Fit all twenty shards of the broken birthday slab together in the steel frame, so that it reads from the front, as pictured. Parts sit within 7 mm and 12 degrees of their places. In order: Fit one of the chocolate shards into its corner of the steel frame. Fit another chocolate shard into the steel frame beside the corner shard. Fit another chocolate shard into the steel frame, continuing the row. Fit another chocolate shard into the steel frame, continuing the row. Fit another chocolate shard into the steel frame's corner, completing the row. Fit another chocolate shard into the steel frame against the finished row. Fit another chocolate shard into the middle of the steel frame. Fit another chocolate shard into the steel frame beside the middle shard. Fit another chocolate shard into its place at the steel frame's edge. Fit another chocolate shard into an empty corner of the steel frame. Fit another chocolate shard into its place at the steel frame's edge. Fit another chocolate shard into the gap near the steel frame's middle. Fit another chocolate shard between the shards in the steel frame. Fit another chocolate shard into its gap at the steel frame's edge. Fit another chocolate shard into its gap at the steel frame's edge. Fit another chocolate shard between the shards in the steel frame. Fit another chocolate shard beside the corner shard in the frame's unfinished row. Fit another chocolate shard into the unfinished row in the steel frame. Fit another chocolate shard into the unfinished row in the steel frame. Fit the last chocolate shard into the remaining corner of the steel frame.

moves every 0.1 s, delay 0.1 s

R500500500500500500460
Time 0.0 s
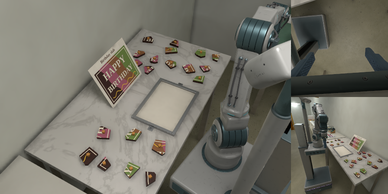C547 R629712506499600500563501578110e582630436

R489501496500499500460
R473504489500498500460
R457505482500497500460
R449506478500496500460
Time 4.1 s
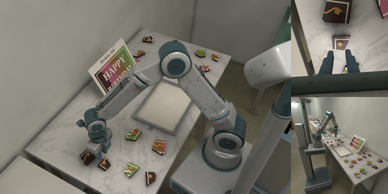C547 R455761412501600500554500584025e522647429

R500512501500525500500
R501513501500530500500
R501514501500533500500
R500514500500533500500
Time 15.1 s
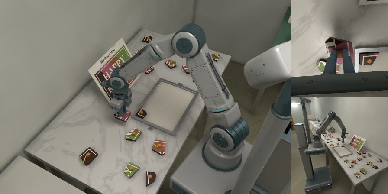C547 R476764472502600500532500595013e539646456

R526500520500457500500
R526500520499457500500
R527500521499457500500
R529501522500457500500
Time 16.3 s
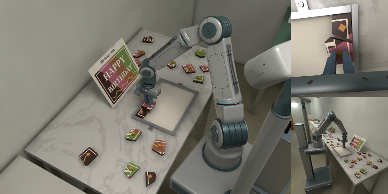C547 R504771492501600500413501550013e562650474

hold
hold
R499501499500503500500
R500502499500506501500
R500503499
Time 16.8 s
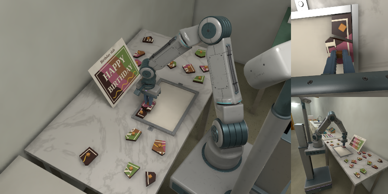C547 R504771492501600500415501552013e562650473

R500504500
R500507500
R500509500
R500509500
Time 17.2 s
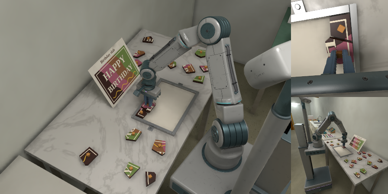C547 R504773492501600500416501554013e561651474

R499507500
R499504500
hold
hold
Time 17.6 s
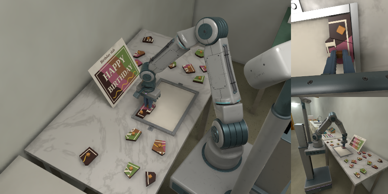C547 R503776491501600500416501554013e560652475

R500501500500500500507
hold
hold
hold
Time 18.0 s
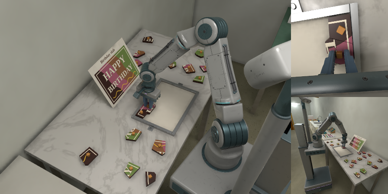C547 R503776491501600500416501554020e560652475

R500494500500501500500
R500485500500502500500
R505476507500507500500
R513470517500515500500
R523472529500523500500
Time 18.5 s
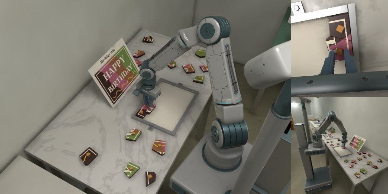C547 R505769493501600500420501560020e564648471

R530480538500530500500
R533490543500534500500
R532496544500537500500
R531499541500538500500
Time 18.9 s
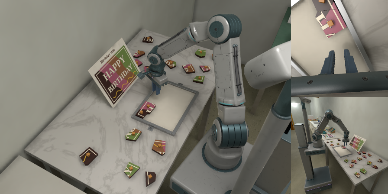C547 R516762508501600500452501588020e570646470

R531500539500538500500
R530501539500538500500
R530501539500538500500
R529500538500539500500
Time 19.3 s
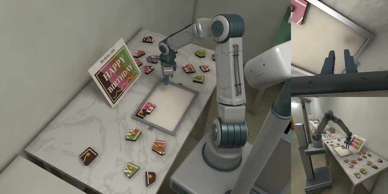C547 R529762524500600499504501600020e573648473

R530500538500539500500e506509512
R530500538500538500500e506510513
R531500539500538500500e505512514
R531500541500537500500e503514515
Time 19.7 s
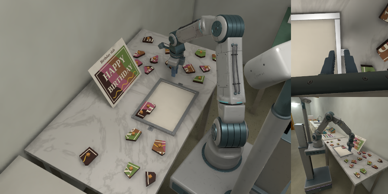C547 R541762540500600499555501583020e575652478

R533500543501537499500e503516517
R534501543501534499500
R533502541500529500500
R527504535500522500500
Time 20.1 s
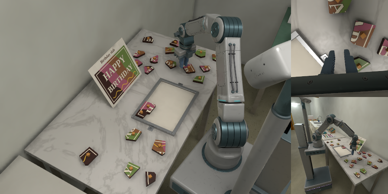C547 R555763556500600499589500546020e577659486

R520505526500515500500
R511505515501509500500
R506502506
hold
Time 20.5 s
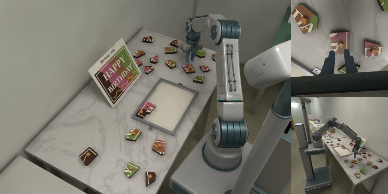C547 R562764566500600499596500528020e578664490

hold
hold
R500506500500509500500
R500511500500518500500
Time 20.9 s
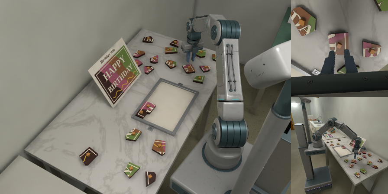C547 R562765566500600500597500524020e577664490

R499515500500526500500
R499515500500530500500
R499516500500531500500
R499517500500527500500
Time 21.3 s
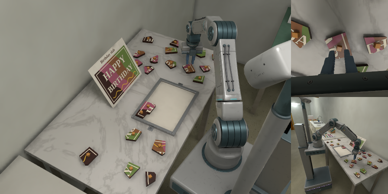C547 R562770566500600500600500490020e573667492

R500517500500516500500
R500515500500506500500
R501509500
R500503501500500500500
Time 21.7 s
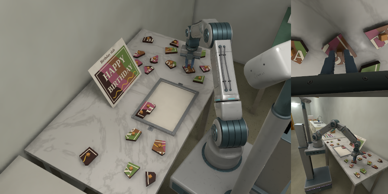C547 R562777566500600499596500470020e572670494

hold
R500500500
hold
R500500500500500500492
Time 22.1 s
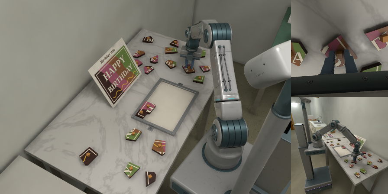C547 R562777566500600499596500470020e572670494

hold
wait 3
R500499500
R500494500500499500500
R500486500
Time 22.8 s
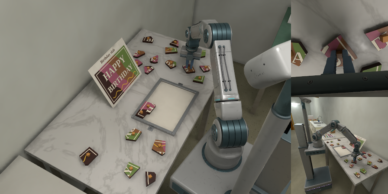C547 R562776566500600499596500471013e572670494

R495478494500493500500
R487472484500484500500
R479474474500474500500
R473481467500467500500
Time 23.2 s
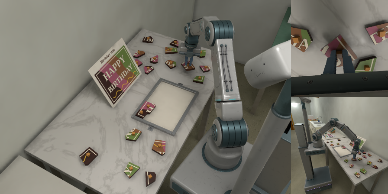C547 R558767561500600500600500491013e572662488

R470490464500463500500
R470496465500461500500e502483484
R472498466500461500500
R474500468499461500500
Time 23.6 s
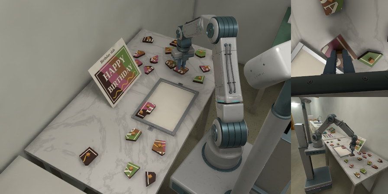C547 R546764547500600500590500543013e572654480

R473500468499460500500
R473500469500460500500
R474499469500461500500
R474499469500461500500
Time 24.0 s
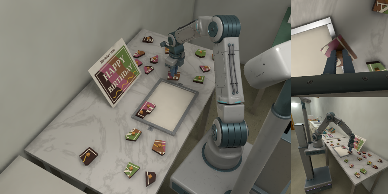C547 R535764534500600500554500584013e571650476

R473500468500461500500
R473500467499461500500
R472500466499461500500
R470502465500461500500e497498497
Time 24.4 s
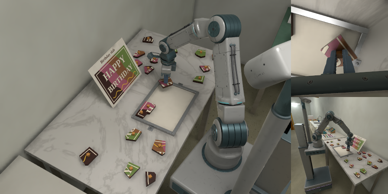C547 R524764521500600499501501600013e569648473

R469505464500464500500
R470509465500469500500
R476513471499476501500
R485516482499484501500
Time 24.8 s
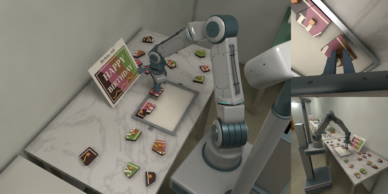C547 R512767508500600499458501591013e566649473

R494514493500492500500
R498508497500497500500
hold
hold
